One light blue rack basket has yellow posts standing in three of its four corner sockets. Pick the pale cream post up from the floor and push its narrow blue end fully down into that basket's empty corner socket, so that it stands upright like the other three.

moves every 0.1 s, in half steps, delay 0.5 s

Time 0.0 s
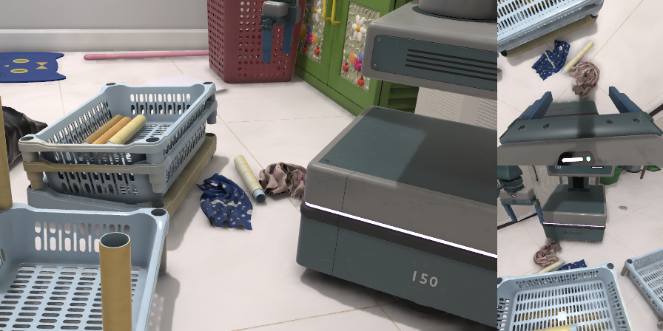C524 R523588598500600500543500590110e546447578

hold
R500510498
R501524496500502500500
R501550494499510502500
R500574492499522506460
R502590489497532507460
R501590487498538509460
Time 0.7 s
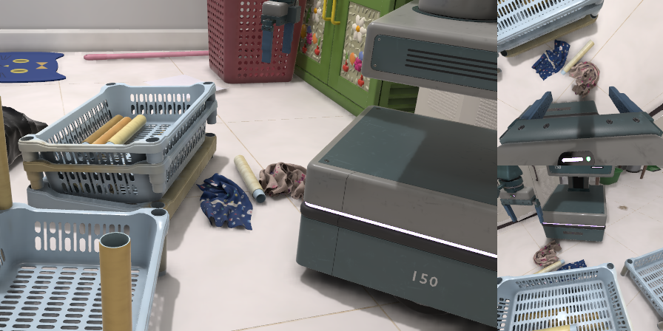C524 R523588598500600500543500590110e546447578

R500590490496540509460
R500590490496538509460
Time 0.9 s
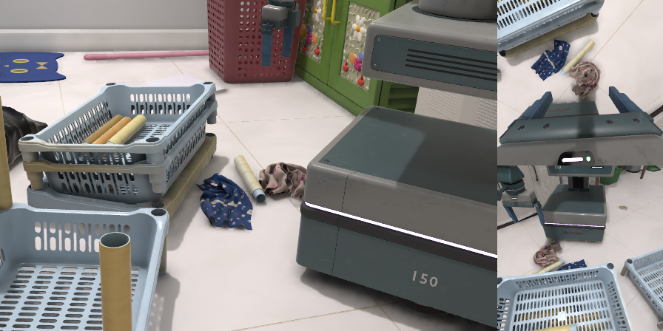C524 R523591597500600500544500590110e545448579

R500590492494538510470
R498588490494538510500
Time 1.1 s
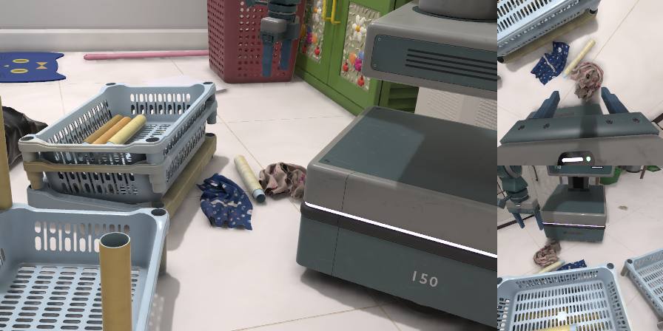C524 R523599596498600499552502585070e543454582

R500588492494540510500
R500588492494540508500
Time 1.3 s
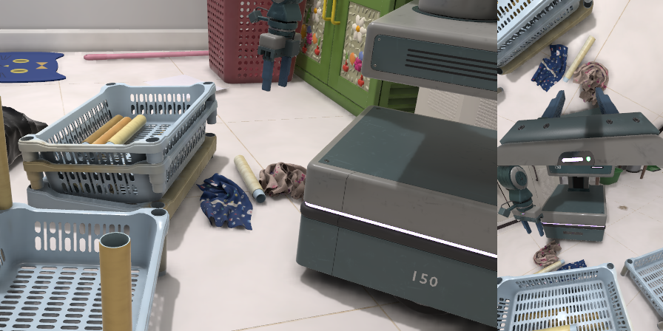C524 R522610595494600498566505575030e540466588

R501588494492540508500
R498590492492538508500
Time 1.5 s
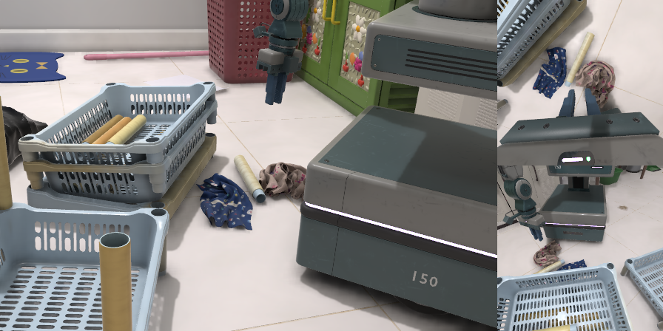C524 R523617594492600498572507569005e540470590

R500594492492532508500
R501600494495524505500
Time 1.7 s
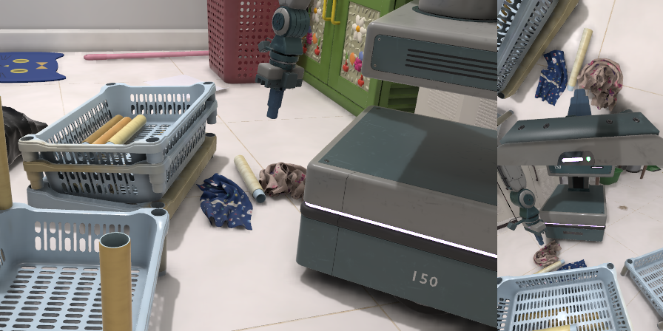C524 R522626593489599497581511558000e542479595

R501588496497514503500
R500564498499506502500
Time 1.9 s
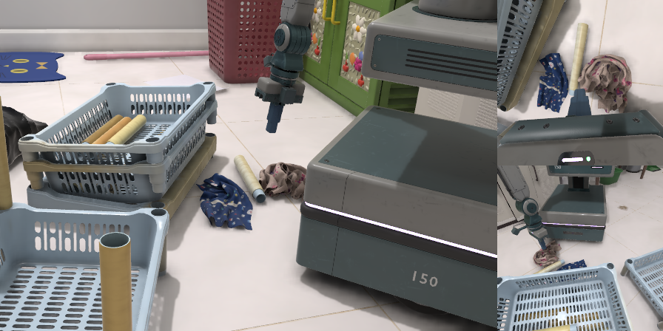C524 R522635593486599496588514545000e544488599

R500534500
hold
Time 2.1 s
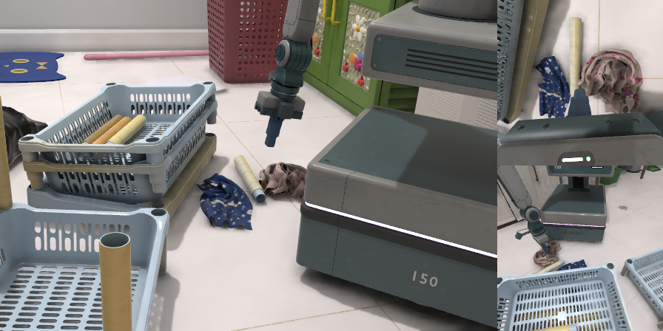C524 R522645592483598495593518533000e547498603

hold
hold
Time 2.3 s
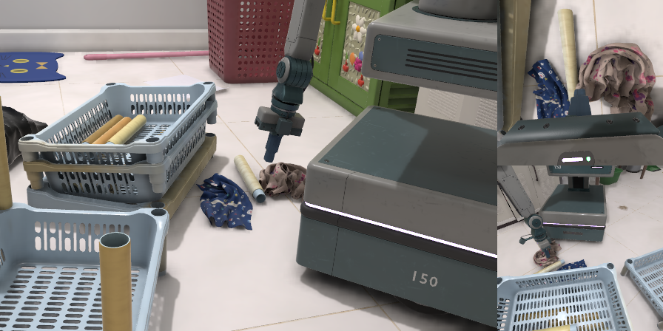C524 R522655591481598495595520525000e550509605

hold
R497524497
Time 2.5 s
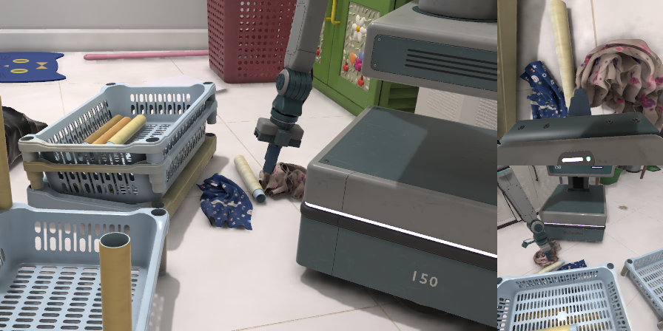C524 R522661591480598495595521524000e551517605

R494550493
R496558493
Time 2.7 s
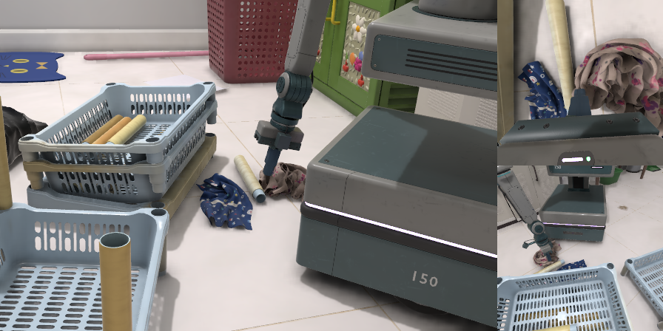C524 R522661591480598495595521524000e552518605

R498546499
R500534500
R500528500
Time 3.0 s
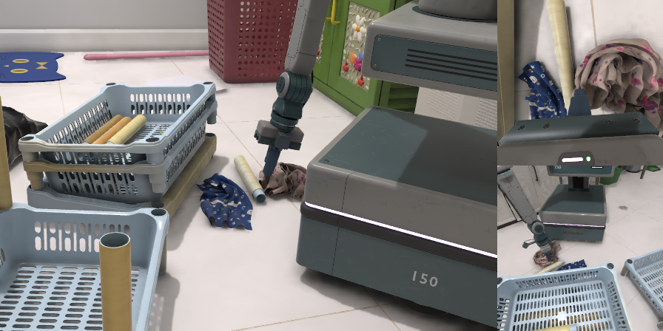C524 R522661591480598495595521524000e552518605

R502528500
R502526500502500500500
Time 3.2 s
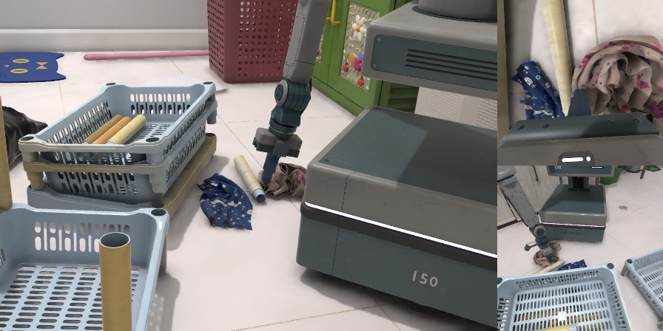C524 R522668590480598494595521524000e551523604

hold
hold
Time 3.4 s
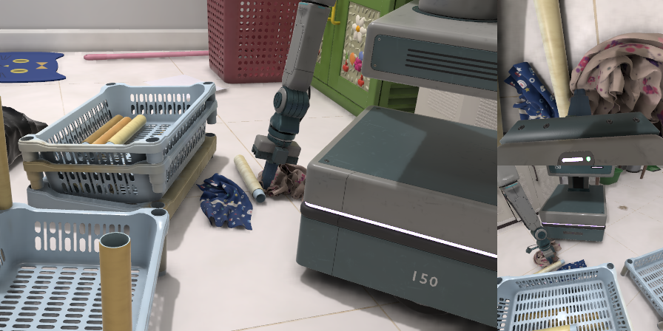C524 R521671590480598494595521524000e551528602

R509518502
R517510504500500500514
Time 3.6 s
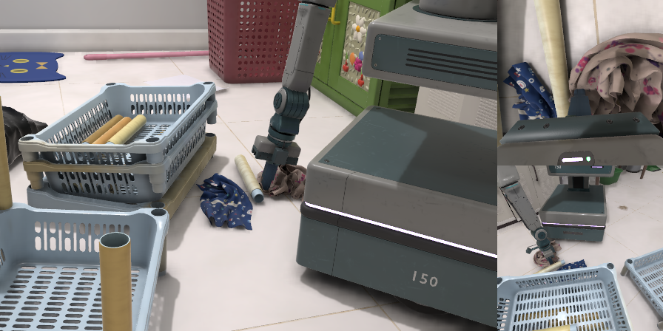C524 R521671590480598494595521524000e552529602

R530506507501500498500
R543506508501500496534
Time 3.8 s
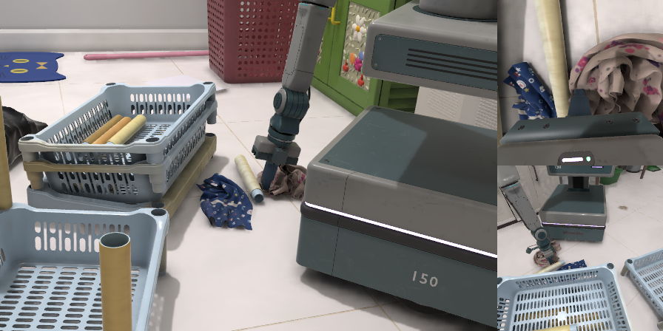C524 R521671590480598495595521524000e551528602

R545504510501500494500
R548508511501500494526
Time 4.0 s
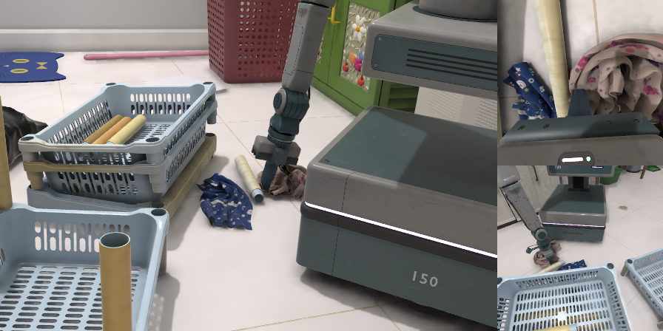C524 R521671590480598495595521524000e551528602

R541506509501500496500
R538510505501500496518
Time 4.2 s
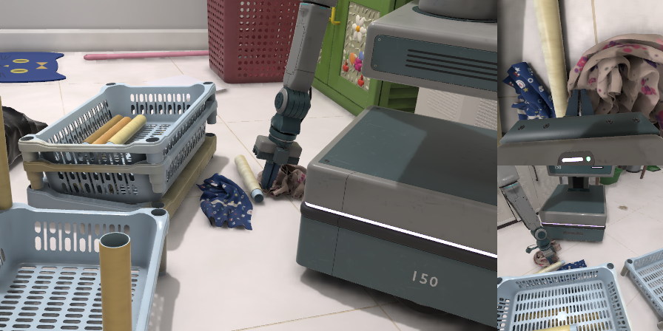C524 R523671591480598495595521525013e552528603

R528508504
R519510502
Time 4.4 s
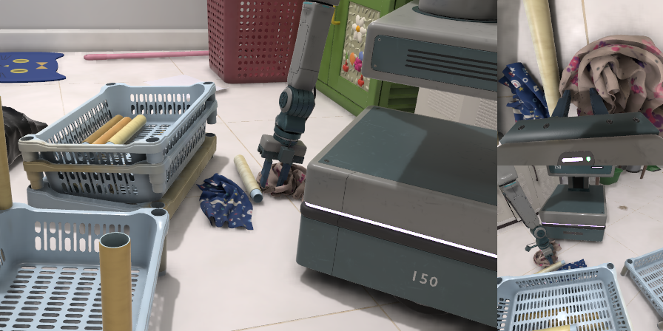C524 R527671592481598495595520525035e553527604

R513510501500500500500
hold
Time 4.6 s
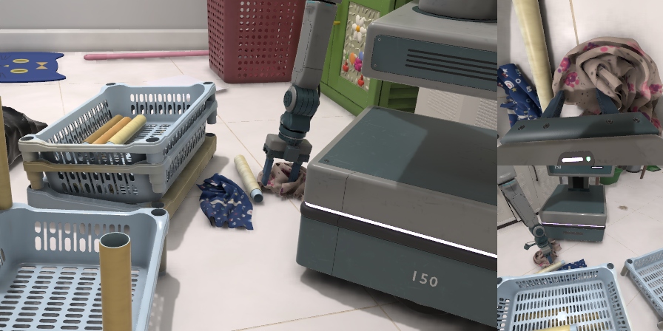C524 R530670593483598496595517525060e554526605

hold
hold
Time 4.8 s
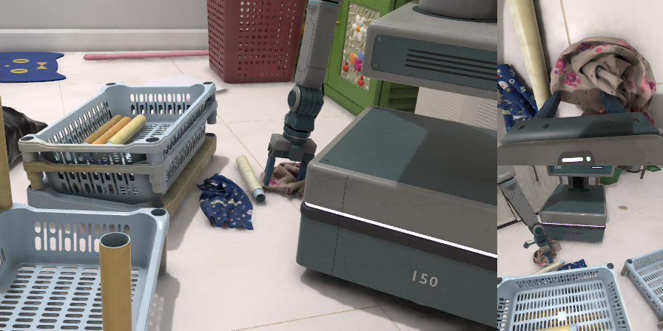C524 R534670594485599496596516525076e555526605

R501490496499502502500
R494472493499504504460
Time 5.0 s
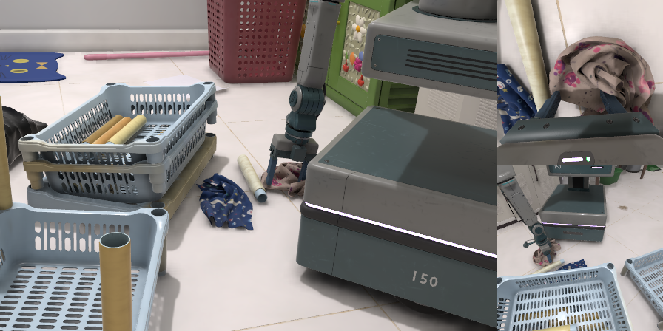C524 R534670594485599496596515525076e556526605

R473470492498504509460
R461484491498502511460
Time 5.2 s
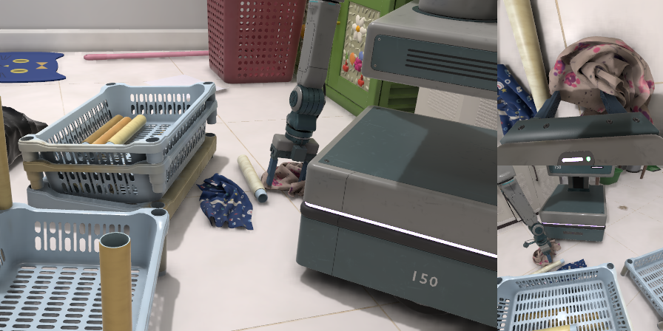C524 R535670594485599496596515525076e555526605

R459506491498500511484
R468522493498500509500
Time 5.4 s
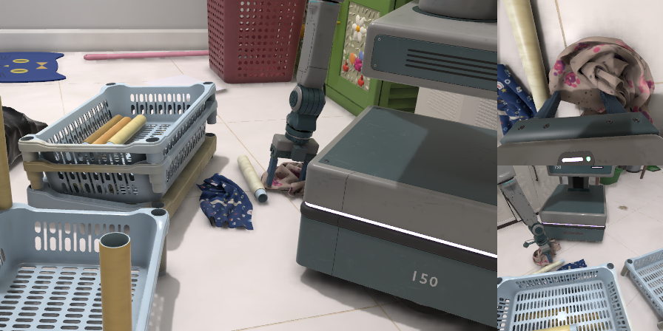C524 R535670593486599496596515525078e555525605

R482534494
R493536497
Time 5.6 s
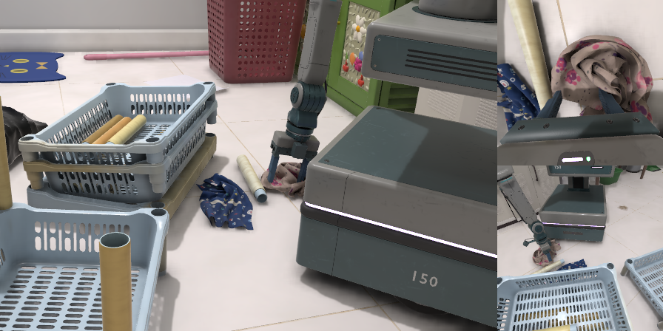C524 R533666593483598496596517523040e557522607

R498528499
R493524497500500500512
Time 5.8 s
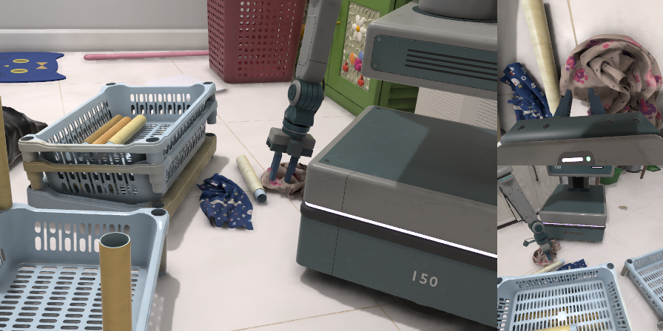C524 R529666592479598496595521523024e557524607

R487526497
R487528497500500502517
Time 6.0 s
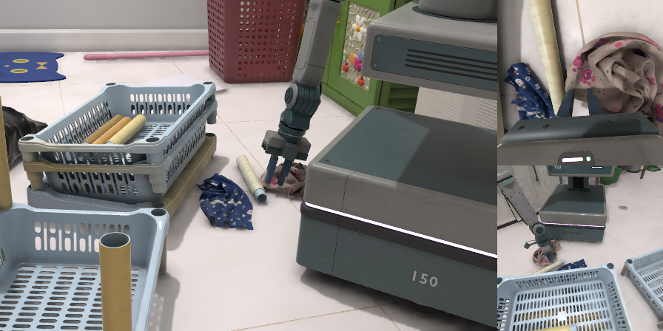C524 R526669591478597495595523522024e558525607

R480526494500498502500
R483528496500498502516
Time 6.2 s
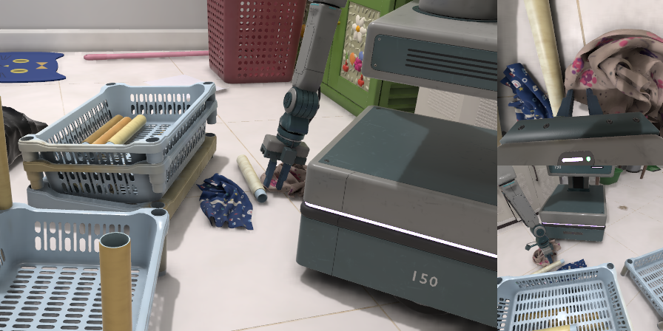C524 R526671591478597495595523522024e558529606

R480530494
R485530495499500504500
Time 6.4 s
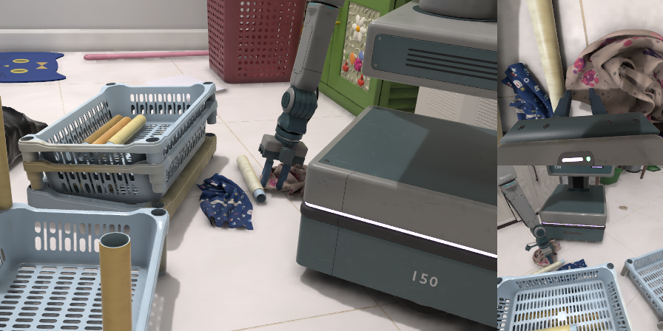C524 R525671591478597495595522522034e557528605

hold
R487530497
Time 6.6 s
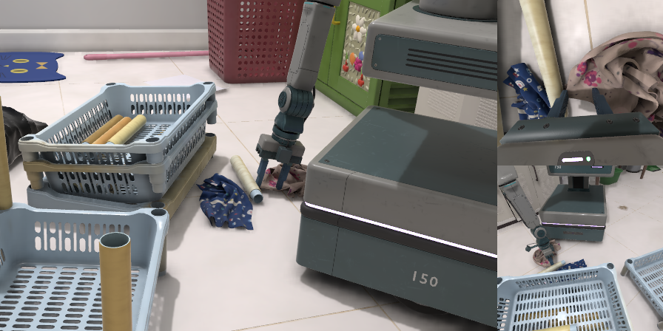C524 R524670591480598495595521522047e553528603

hold
hold
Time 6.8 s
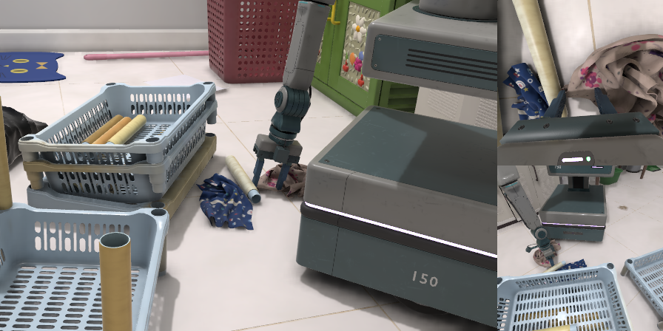C524 R523670590481598495596519522056e551527602

R485530495500498510516
R482530494500498510518
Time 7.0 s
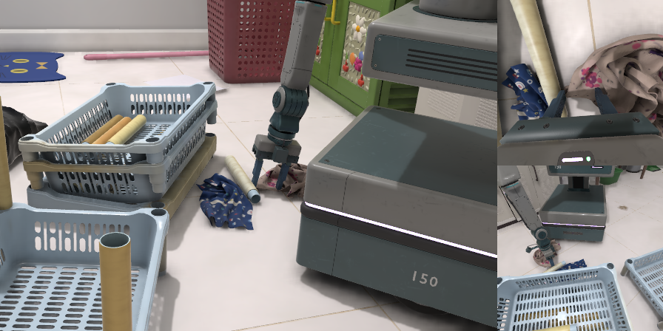C524 R522670590483598496596518522056e549527601

R482530494
R480530494498498509500
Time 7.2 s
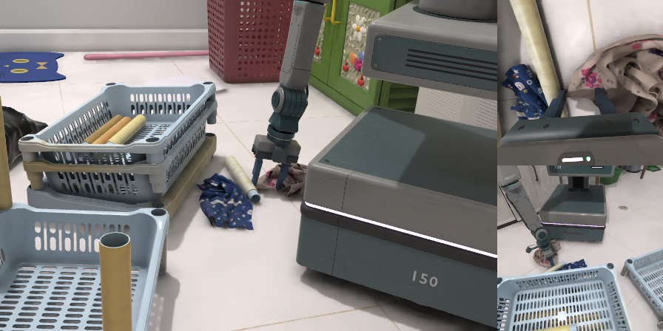C524 R522671590484599496596517522056e547527600

hold
hold
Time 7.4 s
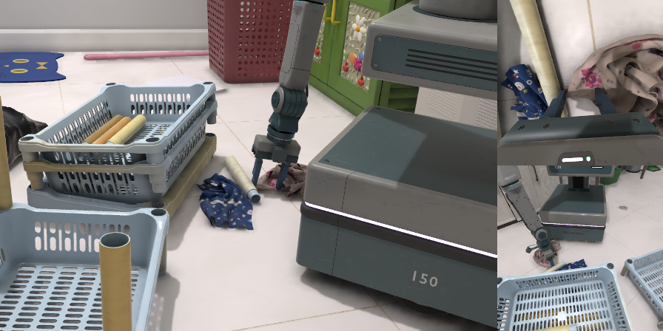C524 R522670590484599496596517522059e547527600

R488530495
hold
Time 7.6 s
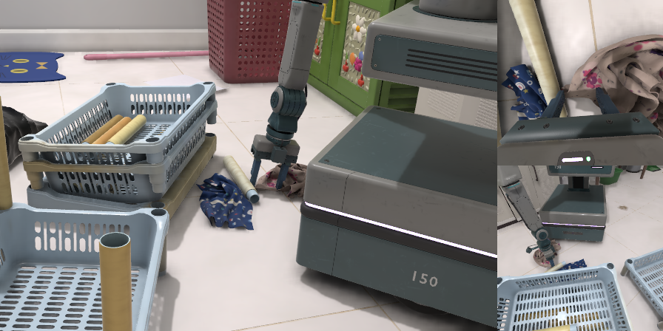C524 R522670590484599496596517522060e547526600

hold
hold
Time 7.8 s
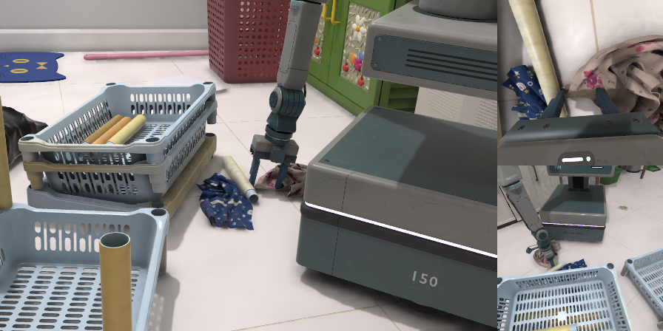C524 R521670590484599496596516522061e546526599

hold
hold
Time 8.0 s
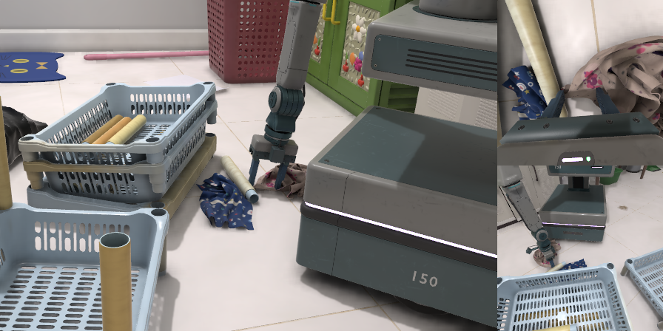C524 R521671590484599496596516522060e545526599

hold
hold
R499532496
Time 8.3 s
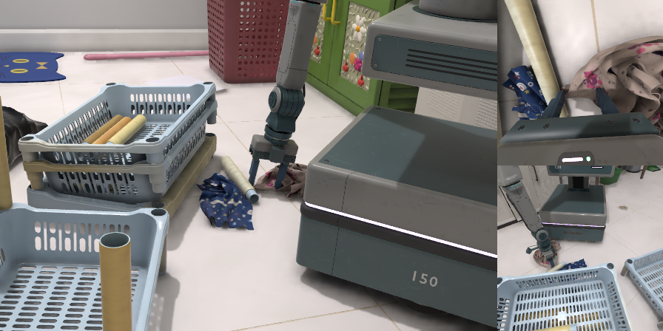C524 R521671590484599496596516522060e545526599

hold
hold
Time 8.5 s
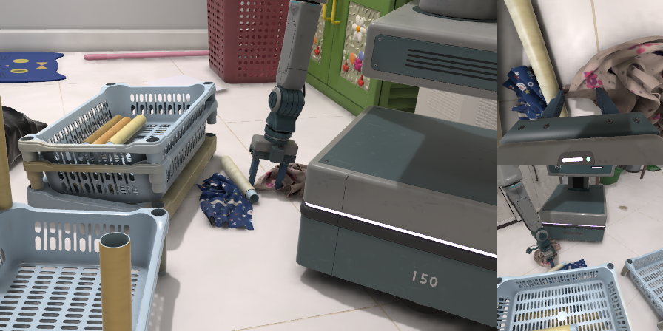C524 R521670590484599496596516522064e545526599

R495538495497498513500
R492542494497498515500
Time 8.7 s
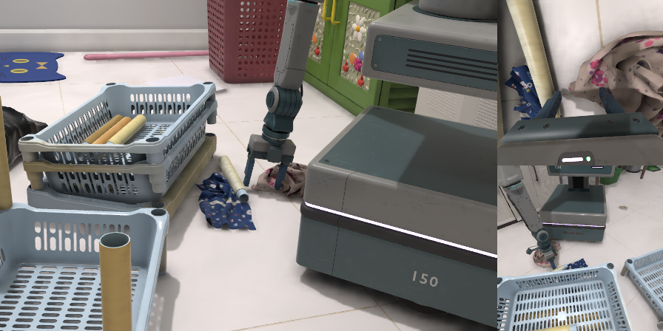C524 R519670590484599497596516522073e544526598

R492544494
R492544494
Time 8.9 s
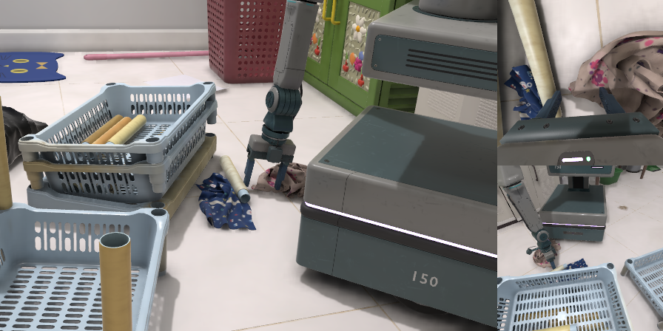C524 R519670590485599497596516522073e543526598

R500502500500500500500
hold
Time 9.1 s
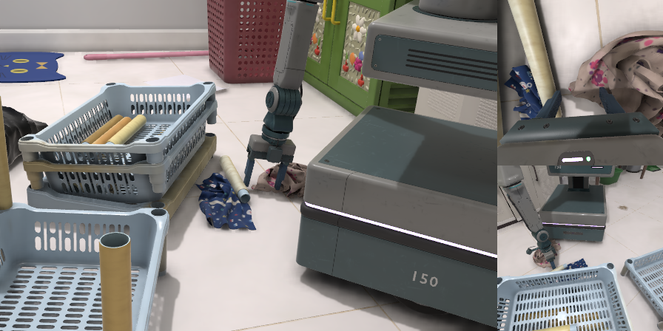C524 R519670590485599497596516522073e543526598

hold
hold
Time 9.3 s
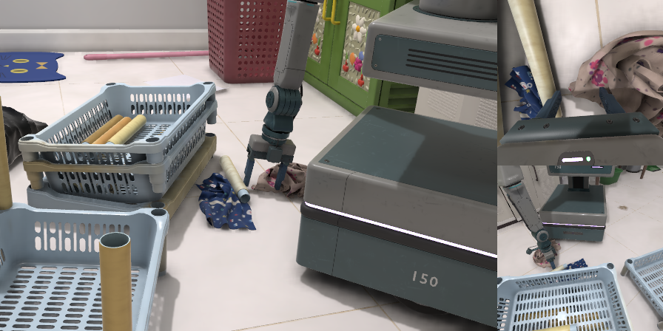C524 R519670590484599497596516521073e544526598

hold
hold
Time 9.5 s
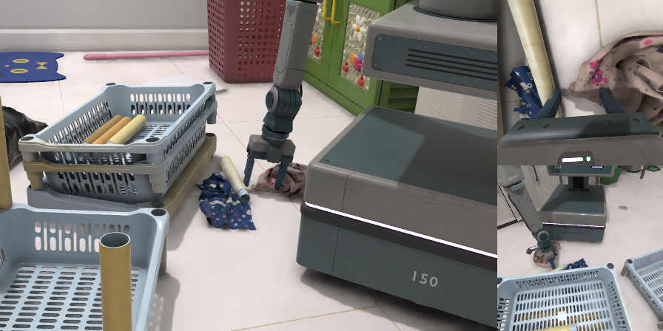C524 R519670590485599497597515521073e543526597

hold
hold
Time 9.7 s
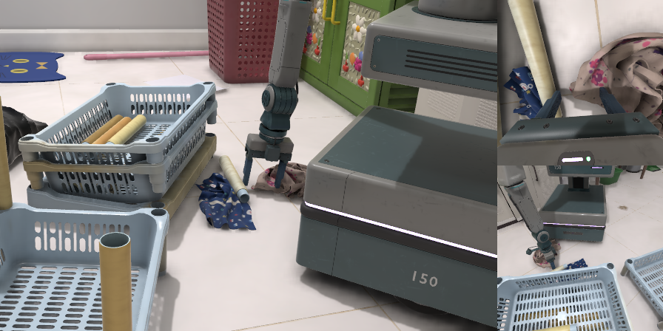C524 R519670590488599498597512521074e539525595

hold
R498488500
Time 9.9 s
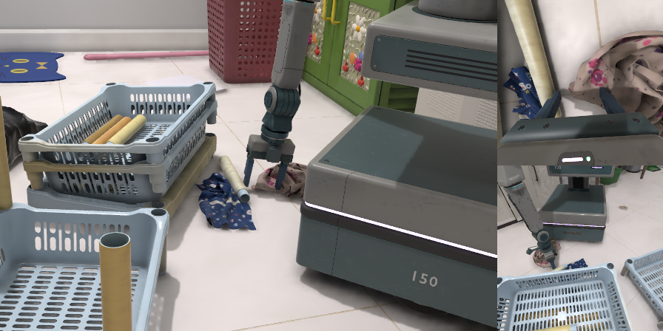C524 R520670590486599497597514521074e542526597

R493472504
R477446518505498503500
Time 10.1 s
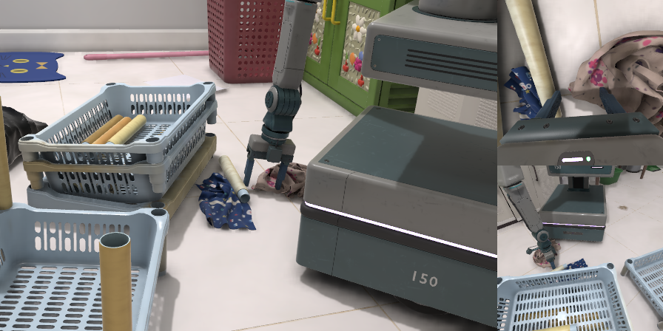C524 R520670590485599497597515521074e543526597

R460432532512498505476
R438440550516496507500
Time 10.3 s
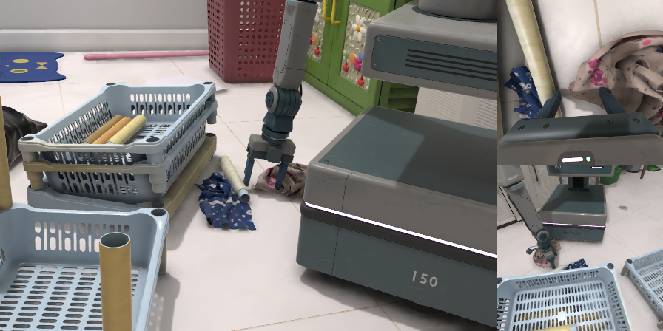C524 R520670590485599497597515521074e543526597

R425466559516496507500
R424504559515496505500
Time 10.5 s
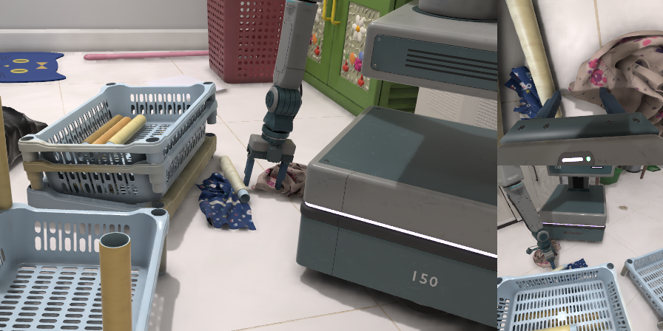C524 R520670590485599497597515521074e543525598

R436534550514498505500
R460554530
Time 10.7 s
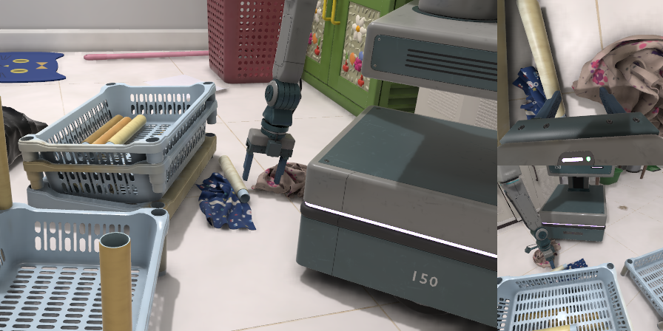C524 R517663592484599499596516522072e541517598

R481556517505500503500
R495548505
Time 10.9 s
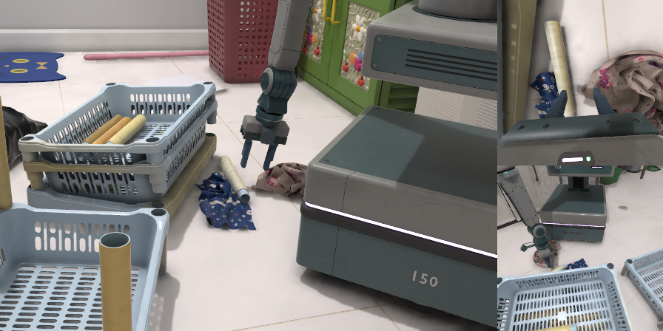C524 R512658596482598503596517523050e539514597

R498536500
R500518500
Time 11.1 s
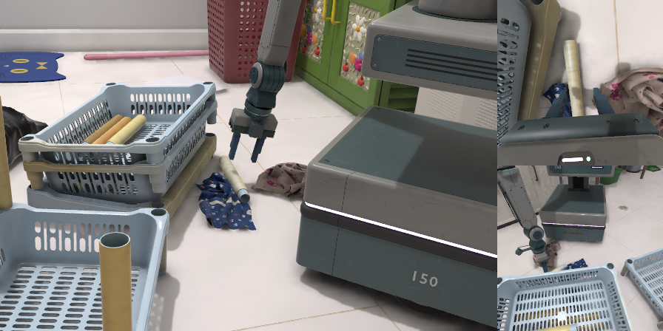C524 R504657602480598508595518526050e535514594

hold
hold
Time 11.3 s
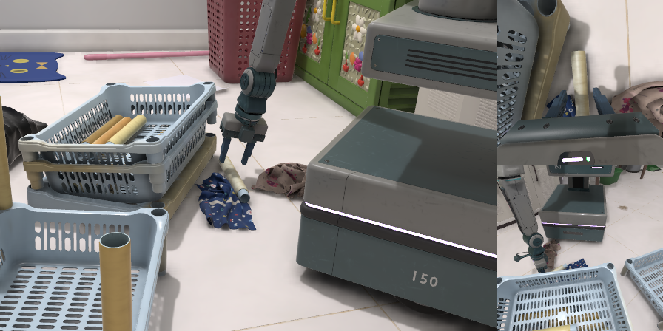C524 R499662606479597511595518527050e534521591

R500500500500500500460
R500500500500500500460
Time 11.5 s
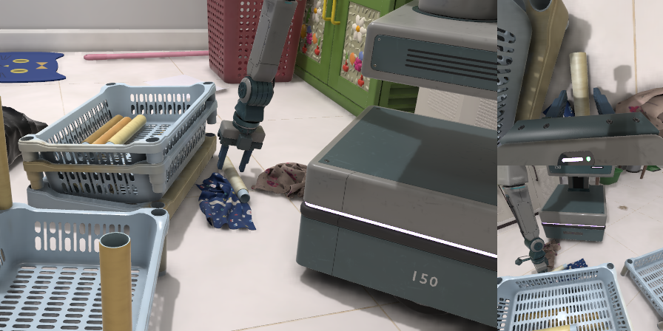C524 R499668606478597512595518527050e534526589

R500500500500500500467
hold
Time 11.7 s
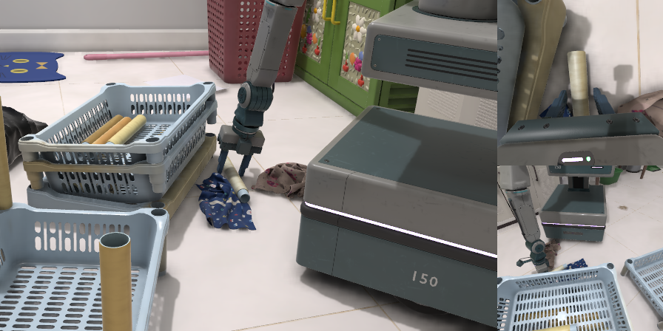C524 R499670606478597512595518527050e534529589

hold
hold
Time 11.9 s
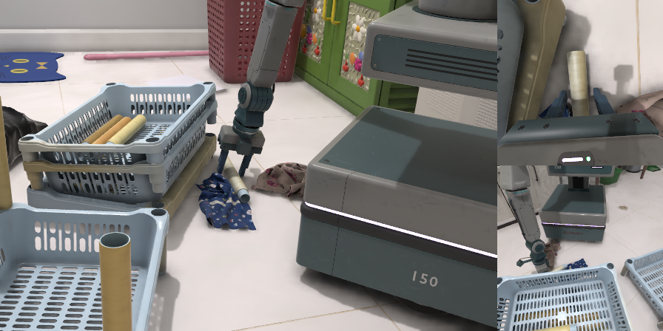C524 R499670606478597512595518527050e534529589

R501484498
R505464495
